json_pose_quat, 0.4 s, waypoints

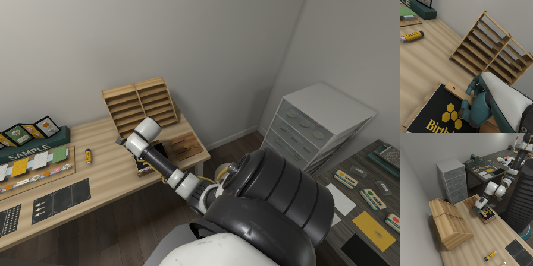R 520 -322 76, 0 5 -100, 90 -44 -2, 6, tips 18 31 107, 18 60 109, 6 45 63, -10 43 56, -22 42 51. Base. Head -55 48. Camera 37 -69 710, 39 -55 -74, -82 -58 0
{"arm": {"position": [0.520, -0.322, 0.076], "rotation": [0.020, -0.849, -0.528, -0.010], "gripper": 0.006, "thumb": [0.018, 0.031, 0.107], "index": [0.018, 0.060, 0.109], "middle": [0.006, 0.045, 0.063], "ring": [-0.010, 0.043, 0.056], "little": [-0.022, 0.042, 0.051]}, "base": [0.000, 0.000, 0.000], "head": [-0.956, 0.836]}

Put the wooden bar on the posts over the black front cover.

{"arm": {"position": [0.519, -0.321, 0.076], "rotation": [0.007, -0.847, -0.531, 0.005], "gripper": 0.000, "thumb": [0.018, 0.036, 0.105], "index": [0.019, 0.053, 0.105], "little": [-0.021, 0.042, 0.050]}}
